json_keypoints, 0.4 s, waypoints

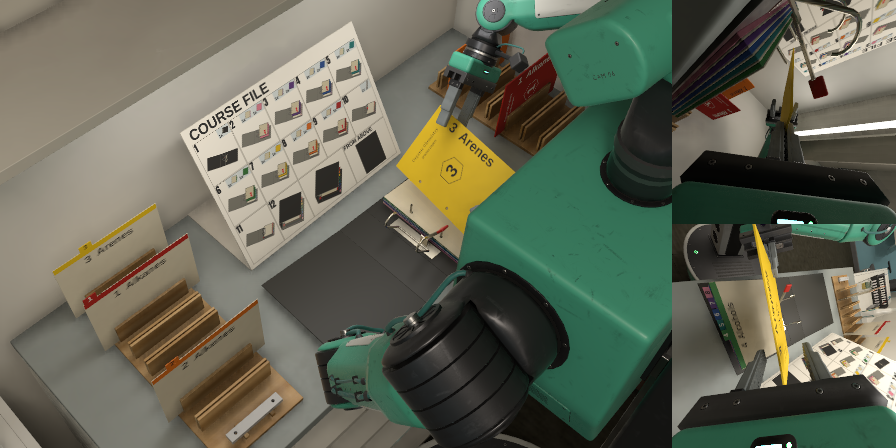R 487 -323 1035, -14 66 -74, 15 75 64, 54. L 346 -239 962, 84 -44 31, 14 74 66, 2. Base. Camera -86 574 2086, 42 -43 -79, -72 -70 0
{"right": {"points": [503.6, -402.2, 1123.9, 481.8, -351.1, 1011.4, 492.8, -295.6, 1058.5]}, "left": {"points": [245.0, -185.6, 925.3, 347.7, -230.5, 969.6, 344.5, -246.8, 954.9]}, "base": [0.0, 0.0, 0.000]}

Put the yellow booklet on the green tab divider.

{"right": {"points": [497.5, -365.8, 1150.1, 473.9, -364.5, 1015.8, 481.5, -251.0, 1078.2]}, "left": {"points": [235.2, -190.5, 915.4, 339.5, -241.1, 948.0, 338.2, -250.9, 930.6]}, "base": [0.1, 0.1, 0.000]}
